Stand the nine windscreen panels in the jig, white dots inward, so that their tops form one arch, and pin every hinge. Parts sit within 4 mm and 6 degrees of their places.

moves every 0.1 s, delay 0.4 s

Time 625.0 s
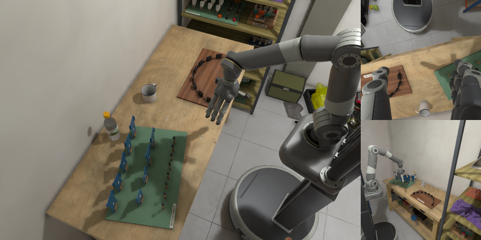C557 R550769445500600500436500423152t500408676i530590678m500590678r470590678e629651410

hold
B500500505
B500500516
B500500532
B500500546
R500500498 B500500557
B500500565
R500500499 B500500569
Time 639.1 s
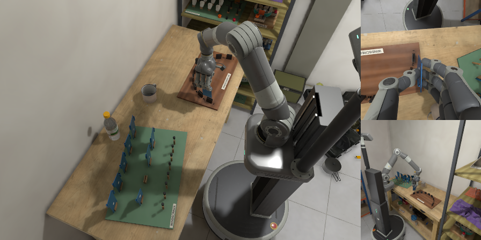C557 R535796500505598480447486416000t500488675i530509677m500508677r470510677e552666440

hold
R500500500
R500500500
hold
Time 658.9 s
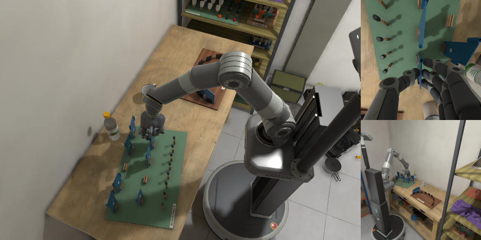C557 R462800426487599501402487514000t500486677i530513678m500509678r470510679e542666403

R501477500t500514494i500496497m500493497r500492497
R500484500t500517492i500495496m500491496r500491496
Rt500517492i500494497m500491496
R499500500i500493497m500490496r500492497
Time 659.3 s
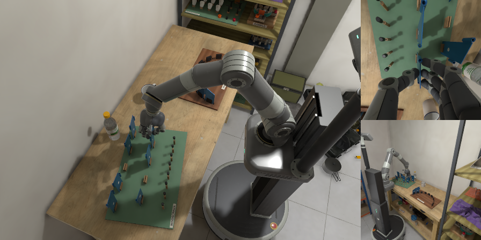C557 R462794426487599501402487514000t500485677i530509678m500508679r470511678e545664403

hold
R501499501
R507497504
R515493509
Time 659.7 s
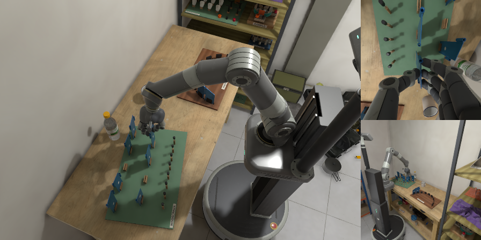C557 R462790426487599501402487514000t500487675i530509677m500507678r470508677e547663403

R525489520500499500500
R531488532500498500500
R531489541499497500500
R528491546498496500500
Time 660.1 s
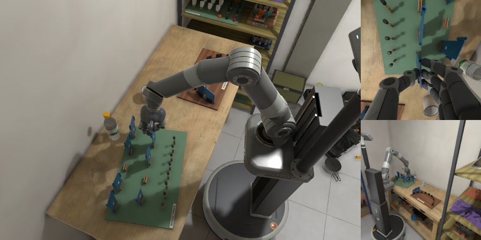C557 R465789428487599501402487514000t500487675i530509677m500507678r470508678e550661404

R524494548498495499500
R521495549498494499500
R519496551498494500500
R518496552499494500500
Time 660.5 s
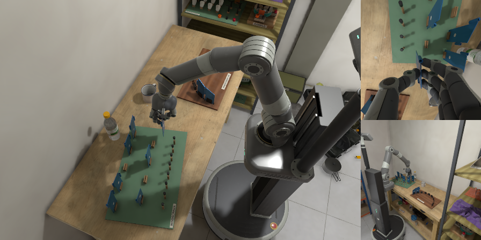C557 R479784445486599499401486510000t500487675i530509677m500507678r470508678e559656412

R518497552499494500500e495506519
R517497551499494500500
R517497551499494500500
R517497552498494500500
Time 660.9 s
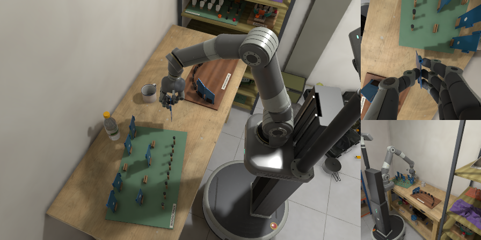C557 R488782468487599495401487501000t500487675i530509677m500507678r470508678e560657421

R517497552498495500500
R517497552499495500500
R518498551499494500500
R519498551498494500500
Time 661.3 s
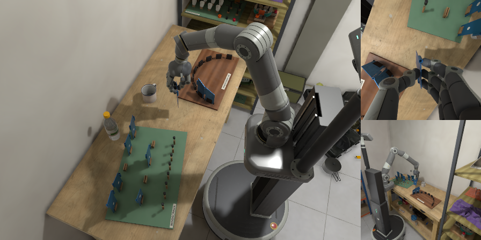C557 R495781491487599491401487492000t500487675i530509677m500507678r470508678e558660432

R519498549498494500500
R519499546499495500500
R518501537500496500500
R519504526500497500500
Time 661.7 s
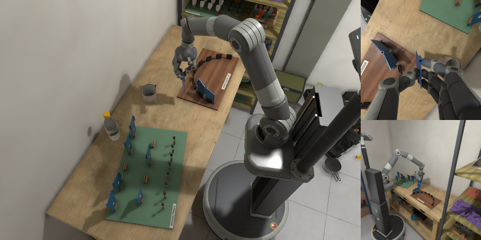C557 R503780514488598487402486483000t500487675i530509677m500507678r470508678e556667446

R520509514
R520513505t500515493i500494498m500489495e502501504
R513512500
R506510499
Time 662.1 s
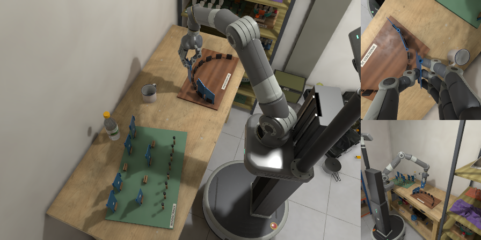C557 R512780530489598485404486477000t500487675i530509677m500507678r470508678e556674458

R502508500
R501505500
R500503500
R500502499
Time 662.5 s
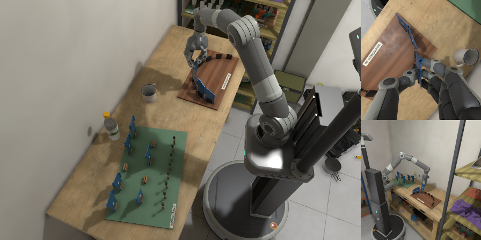C557 R518786532489598485404486477000t500487675i530509677m500507678r470508677e557674459

hold
hold
hold
R500501499499499501500
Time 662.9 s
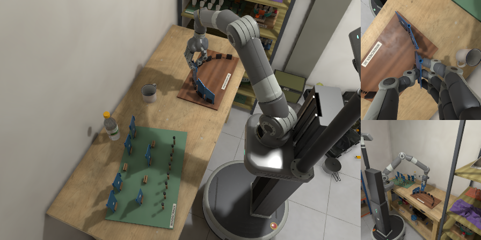C557 R518787532489598485404486477000t500487675i530509677m500507678r470508677e557675460

R500503499499498501500
R501504499
R501505499
R500508498
R500511497
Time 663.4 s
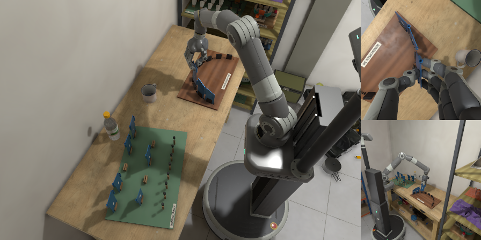C557 R518788531489598484404485476000t500487675i530509677m500507678r470508677e557675460

R501512497
R501513497
R501512499
R500509500501500501500
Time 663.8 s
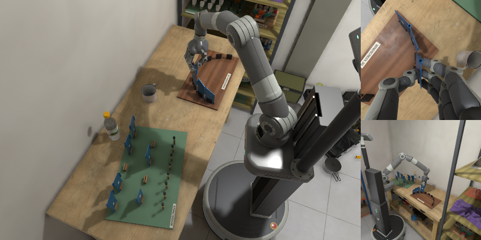C557 R518792531489598484404485475000t500487675i530509677m500507678r470508677e556676461

R500505500503500501500
R501501497505500501500
R503503490508500503500
R504506485511500504500
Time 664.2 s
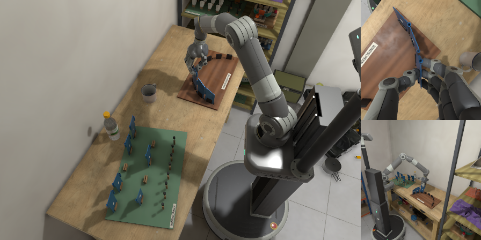C557 R519797530488598484404485475000t500487675i530509677m500507678r470508677e556677462

R504505489508500502500
hold
hold
hold
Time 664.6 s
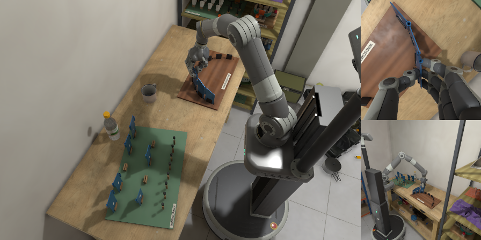C557 R520799527484599496405484473000t500487675i530509677m500507678r470508678e558671456

R500501500t500511495i500496498m500492496r500494497
R499500500t500504499i500498500m500497499r500498500
R500499500t500499500i500501500m500501500r500501500
R500497500t500498500i500502500m500502500r500502500
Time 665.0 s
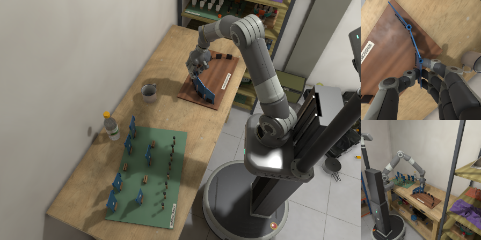C557 R520799526484599499405484473000t500487675i530509677m500507678r470508677e559669454

R500492501t500497500i500503500m500503500r500503500
R500483501t500496500i500504500m500504500r500504500
R500468500t500487500i500512500m500515500r500513500
R499454499t500490500r500513500
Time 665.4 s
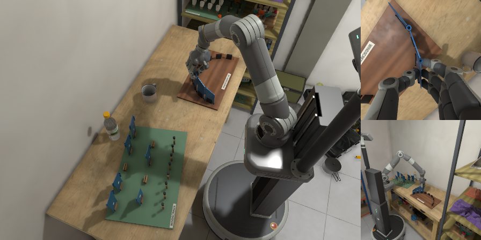C557 R520798525484599498405484473000t500485676i530510678m500509678r470509678e559669454

R497447496
R493447492500501500500i500505501
R486451486499502500500
R478457479499503499500
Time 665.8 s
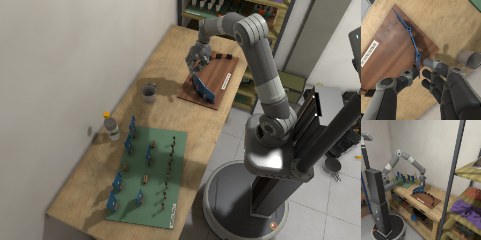C557 R520785526484599499405484473019t500477676i530519677m500519678r470519678e563665449

R470469472499504499500
R464480465499505499500
R461491463500505499500
R461500462500505500500
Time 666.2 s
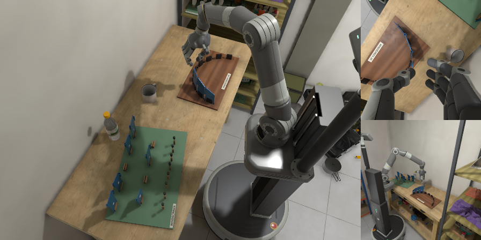C557 R514763520484599499404484476027t500474676i530524678m500524678r470524678e567658439

R461506462499505500500
R461508462499505500500e485503486
R461509462500505500500
R461509461500506500500
